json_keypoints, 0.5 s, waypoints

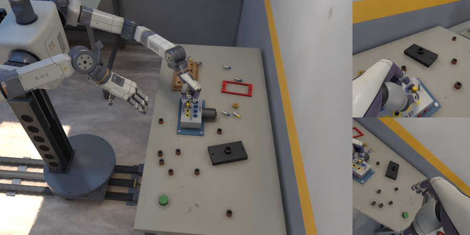R 488 -320 372, 0 0 -100, 100 0 0, 96, tips 15 -12 123, 21 106 124, 4 106 125, -13 107 122, -28 104 102. L 681 -82 120, -15 -54 -83, -96 26 1, 0, tips 15 -37 125, 16 -58 126, 7 -45 64, -10 -43 57, -22 -41 52. Base. Camera 704 -996 1144, -5 63 -77, 100 8 0
{"right": {"points": [487.7, -320.2, 491.7, 429.7, -320.2, 371.7, 545.7, -320.1, 371.6], "thumb": [14.9, -12.0, 123.1], "index": [21.1, 105.6, 124.2], "middle": [3.9, 106.3, 125.3], "ring": [-12.6, 106.7, 121.6], "little": [-28.1, 104.3, 102.2]}, "left": {"points": [699.6, -17.9, 219.6, 671.6, -79.6, 120.1, 690.9, -84.9, 119.9], "thumb": [14.9, -37.4, 124.5], "index": [15.7, -58.2, 125.9], "middle": [6.6, -44.5, 64.3], "ring": [-10.1, -42.7, 57.0], "little": [-21.6, -41.4, 51.7]}, "base": [0.0, 0.0, 0.000]}

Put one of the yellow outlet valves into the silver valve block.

{"right": {"points": [487.7, -319.8, 491.7, 429.7, -319.8, 371.7, 545.7, -319.7, 371.7]}, "left": {"points": [705.2, -8.4, 183.8, 674.3, -84.0, 95.3, 694.0, -89.3, 95.3], "thumb": [16.0, -46.1, 122.1], "index": [17.1, -48.7, 123.2], "middle": [6.6, -44.5, 62.6], "ring": [-10.3, -42.9, 56.9], "little": [-21.4, -41.9, 51.4]}}
